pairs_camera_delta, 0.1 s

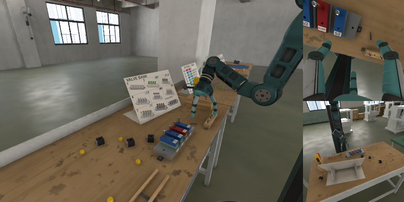R 260 48 817, 0 92 38, 73 -26 63, 128, tips 0 -72 157, 63 36 157, -63 37 157. Base. Camera 493, 1 -93 -38

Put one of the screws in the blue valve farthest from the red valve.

position x=+0 y=+0 z=+0 grip=+19 thumb thumb_x=+0 thumb_y=-13 thumb_z=-4 index index_x=+10 index_y=+6 index_z=-4 middle middle_x=-10 middle_y=+5 middle_z=-4 | base forward=+0 left=+0 turn_left=+0.0
